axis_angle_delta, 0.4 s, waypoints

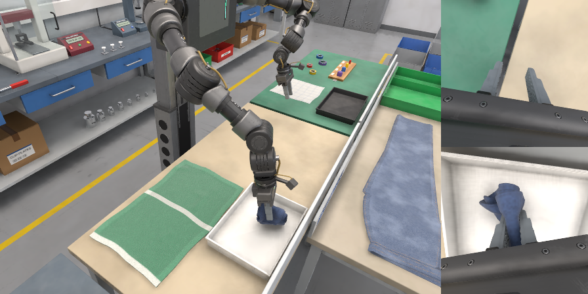R 653 -433 922, 28 -6 -96, 29 -95 14, 17. L 407 288 975, 34 3 -94, 9 -100 0, 40. Base. Camera 849 -1076 1692, -42 67 -61, 84 55 3

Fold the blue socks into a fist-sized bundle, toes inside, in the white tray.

right position: -0.2 -3.5 2.9; rotation: -0.96 -0.28 -0.04 11.9; gripper: 0.9
left position: 0.0 0.0 0.0; rotation: -0.91 0.40 0.12 0.1
base: 0.0 0.0 0.0
